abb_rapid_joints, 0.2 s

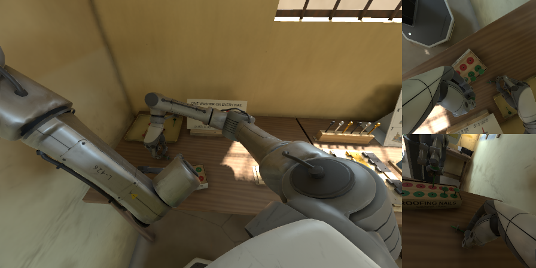R joints 54 38 -43 86 103 -99 -60, 583 -152 845, -20 -10 -97, -47 88 0, 0, tips 19 45 122, 19 60 123, 7 48 69, -11 46 62. L joints 118 9 -115 131 36 -65 -40, 444 -177 947, 84 -49 -23, 20 -11 97, 2, tips 17 -39 134, 25 -58 135, 9 -56 135, -11 -46 60. Torso joints 683. Base. Head -34 43. Camera 124 -49 1387, 60 -41 -68, -57 -82 0
T_ROB_R: MoveAbsJ [53.9,37.8,-42.7,86.1,102.8,-98.8,-59.9], vmax, fine, tool0;
T_ROB_R: g_MoveTo 0.0;
T_ROB_R: Set_thumb [18.7,44.7,122.5];
T_ROB_R: Set_index [19.4,59.7,123.4];
T_ROB_R: Set_middle [7.3,48.3,69.2];
T_ROB_R: Set_ring [-10.6,46.3,61.9];
T_ROB_L: MoveAbsJ [117.8,9.1,-114.5,131.2,36.5,-64.6,-40.1], vmax, fine, tool0;
T_ROB_L: g_MoveTo 1.6;
T_ROB_L: Set_thumb [16.8,-39.4,133.7];
T_ROB_L: Set_index [25.3,-58.2,134.6];
T_ROB_L: Set_middle [9.2,-56.3,135.2];
T_ROB_L: Set_ring [-11.4,-46.5,60.4];
Set_torso [682.9];
Set_base [0.0,0.0,0.0];
Set_head [-34.5,43.0];

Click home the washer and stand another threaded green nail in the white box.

T_ROB_R: MoveAbsJ [54.9,38.8,-41.8,85.4,102.8,-98.8,-57.9], vmax, fine, tool0;
T_ROB_R: g_MoveTo 2.7;
T_ROB_R: Set_thumb [17.7,35.7,122.5];
T_ROB_R: Set_index [18.4,66.7,123.4];
T_ROB_R: Set_middle [7.2,47.3,75.2];
T_ROB_R: Set_ring [-10.5,44.3,66.9];
T_ROB_L: MoveAbsJ [115.9,7.3,-116.4,130.5,32.9,-66.5,-38.9], vmax, fine, tool0;
T_ROB_L: g_MoveTo 0.0;
T_ROB_L: Set_thumb [19.8,-61.4,124.6];
T_ROB_L: Set_index [23.3,-49.4,131.8];
T_ROB_L: Set_middle [5.3,-42.4,127.3];
T_ROB_L: Set_ring [-11.5,-46.5,60.4];
